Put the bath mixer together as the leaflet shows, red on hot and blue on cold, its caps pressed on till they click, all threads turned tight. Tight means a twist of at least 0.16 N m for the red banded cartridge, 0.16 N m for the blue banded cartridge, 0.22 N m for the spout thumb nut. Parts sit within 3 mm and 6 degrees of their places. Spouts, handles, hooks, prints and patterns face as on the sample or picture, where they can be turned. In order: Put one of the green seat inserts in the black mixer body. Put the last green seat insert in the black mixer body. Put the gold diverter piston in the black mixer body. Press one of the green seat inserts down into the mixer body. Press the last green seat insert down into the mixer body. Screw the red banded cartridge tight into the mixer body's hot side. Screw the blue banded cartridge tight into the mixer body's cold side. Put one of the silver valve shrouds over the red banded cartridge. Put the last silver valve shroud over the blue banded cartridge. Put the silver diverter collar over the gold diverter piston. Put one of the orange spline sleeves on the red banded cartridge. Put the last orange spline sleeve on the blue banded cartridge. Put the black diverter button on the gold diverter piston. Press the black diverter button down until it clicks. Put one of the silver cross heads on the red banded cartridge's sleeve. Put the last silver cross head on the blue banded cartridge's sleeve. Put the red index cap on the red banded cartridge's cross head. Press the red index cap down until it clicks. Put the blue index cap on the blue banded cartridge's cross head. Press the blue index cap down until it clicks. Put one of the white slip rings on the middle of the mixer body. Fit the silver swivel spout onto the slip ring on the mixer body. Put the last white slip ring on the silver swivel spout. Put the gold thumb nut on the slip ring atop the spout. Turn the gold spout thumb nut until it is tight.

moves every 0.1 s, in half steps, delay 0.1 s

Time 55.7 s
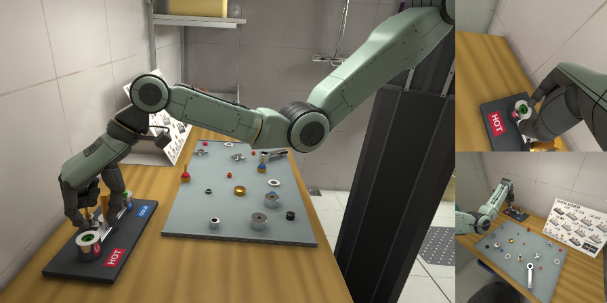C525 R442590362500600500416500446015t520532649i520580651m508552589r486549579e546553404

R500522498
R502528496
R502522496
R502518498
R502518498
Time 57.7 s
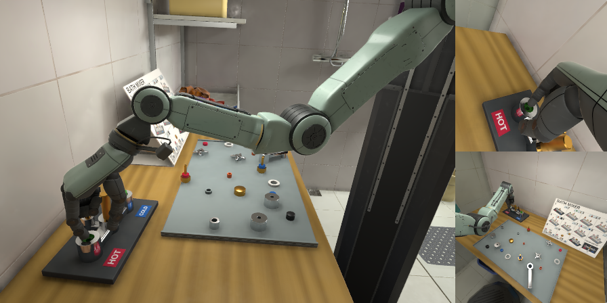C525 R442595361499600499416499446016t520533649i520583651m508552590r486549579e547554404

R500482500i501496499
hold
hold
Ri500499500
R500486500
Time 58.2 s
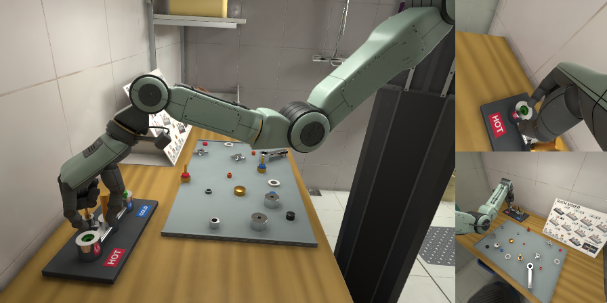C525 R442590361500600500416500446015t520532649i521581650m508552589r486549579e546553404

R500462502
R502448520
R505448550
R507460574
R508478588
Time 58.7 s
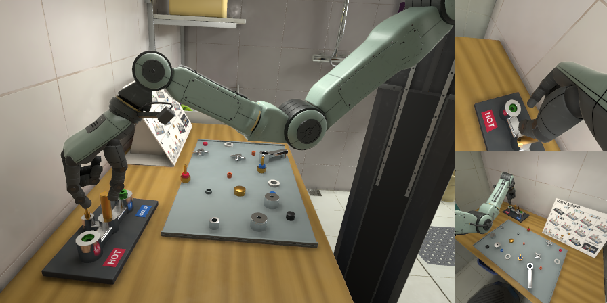C525 R442579368499600500416499446015t520532649i521580650m508552589r486549579e544552406

R509496594
R507504596
R509514592
R508530586
R506548566
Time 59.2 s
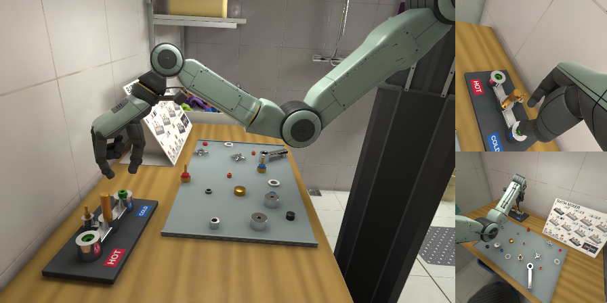C525 R445580393499600500416499446015t520532649i521580650m508552589r486549579e546556418

R503556536
R501554512
R500540502
R500528500
R500522500
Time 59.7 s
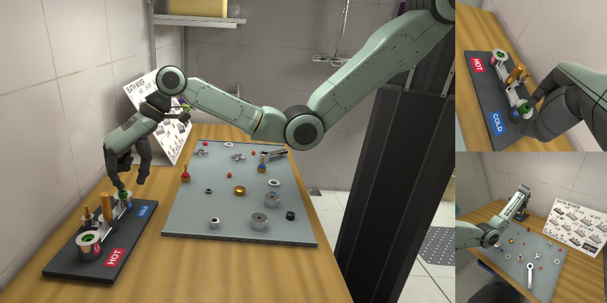C525 R445592401500600500416500446015t520532649i521580650m508552589r486549579e550559422

R502522500
R502526500
R500526500i499501500
R502526500
R502524500i499503500
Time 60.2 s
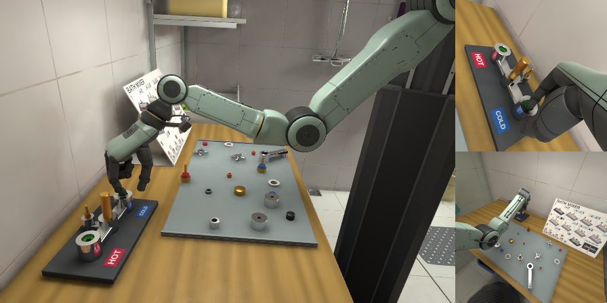C525 R445597401499600500416499446013t520532649i521577649m508552589r486549579e552561422

R504526500i499505501
R504532500
R504538502i499506502
R506542501i499507502
hold
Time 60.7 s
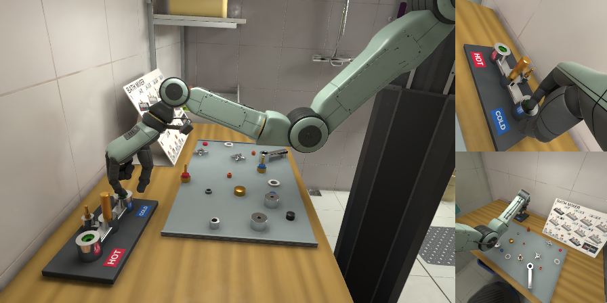C525 R445598401496600499416496446013t520533649i521576649m508552589r486549579e553561423

R506532501i498508502
R504516500i498508502
R502500500i498508502
R500484498
R498470498
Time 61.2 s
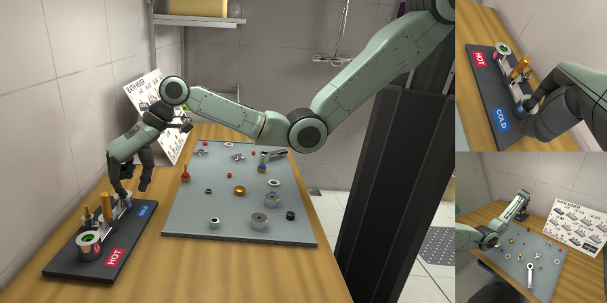C525 R446597401498600499416498446014t520533649i520579650m508552590r486549579e553561423

R498460498
R498466498i501497499
Ri501495499
hold
hold
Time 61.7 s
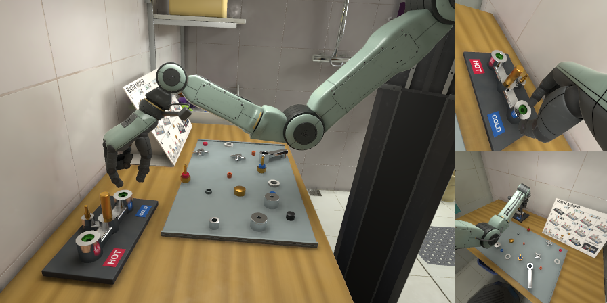C525 R445590401499600500416499446016t520533649i520582650m508552590r486549579e550559422

hold
R502514498i500499500
R502528496
R502528496
R502520498
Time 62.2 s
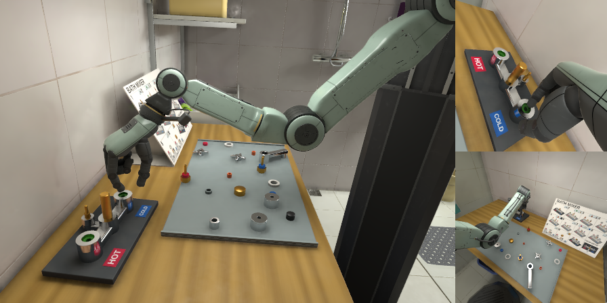C525 R445594400500600500416500446015t520532649i520580650m508552589r486549579e551560422

R502518498
R502518500
R502518500
R502526500
R504532502
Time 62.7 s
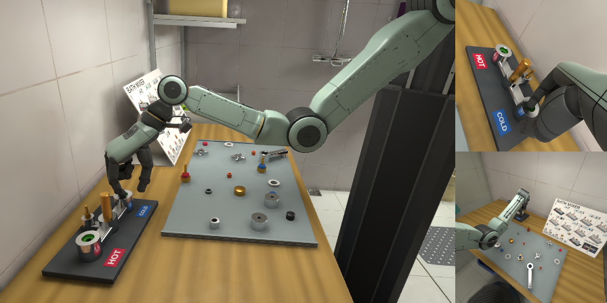C525 R445597400498600499416498446014t520532649i521578650m508552589r486549579e552561422

R506540501i499503501
R506548501
R508556501i499504501
R508556501i499505501
R508554501i499506502
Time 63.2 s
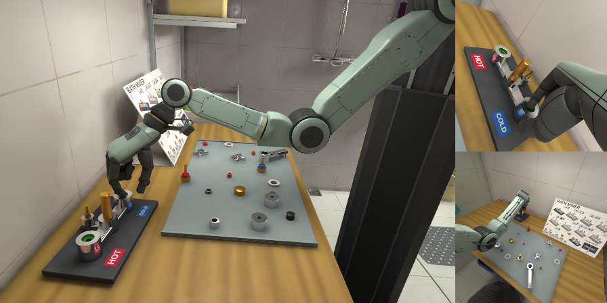C525 R445597400495600497416494446013t520533649i521577649m508552589r486549579e553562422

R506538501i499506502
R506518501i499507502
R504500500i499507502
R500482498
R498466498
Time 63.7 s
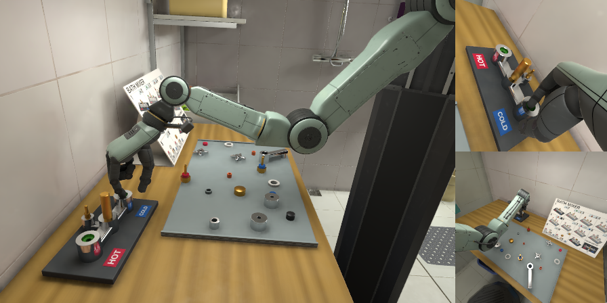C525 R446597400498600499416498446015t520533649i520581651m508552590r486549579e553562422

R498458498i500502500
R500472500i500497499
Ri500496499
hold
hold
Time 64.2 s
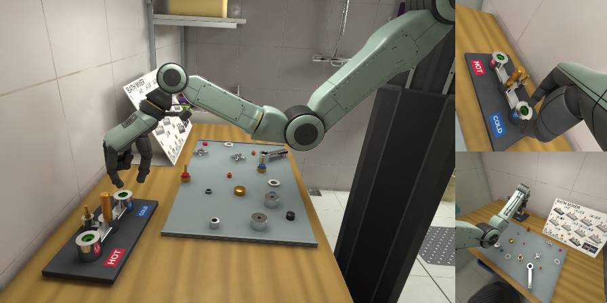C525 R446590400499600500416499446015t520533649i520582650m508552589r486549579e550560422

R509482511500502500500t500499500i500500499
R519466526500504500500t500495500i500504500
R535474551500506500500t500492500i499508500
R553492571500506498500t500492500
R560504581500508498500
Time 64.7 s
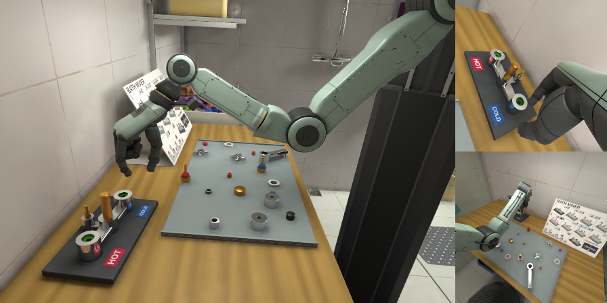C525 R451585408499600500414499449023t519527649i520586650m508552589r486549579e553561424

R560508581500508498500
R560510581500508498500
R558512581500508500500
R555516575502508498500
R546520564502506498500
